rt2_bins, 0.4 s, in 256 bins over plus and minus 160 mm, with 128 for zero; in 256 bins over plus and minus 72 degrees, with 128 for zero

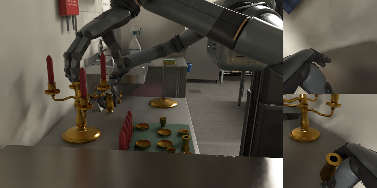R 579 -166 844, -23 38 -89, 86 50 0, 36, tips 16 19 123, 26 71 125, 6 71 125, -13 42 57. L 462 489 1161, 0 0 -100, -82 -58 0, 96, tips 17 13 122, 29 -106 123, 6 -107 125, -18 -107 121. Base. Camera 321 1035 1280, 8 -95 -30, -100 -8 1

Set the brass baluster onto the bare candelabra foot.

0 120 123 162 128 128 137 200 128 128 128 128 128 128 128 128 128 128 129 127 128 128 128 128 128 128 0 128 128 128 128 128 128 128 128 128 128 128 128 128 128 128
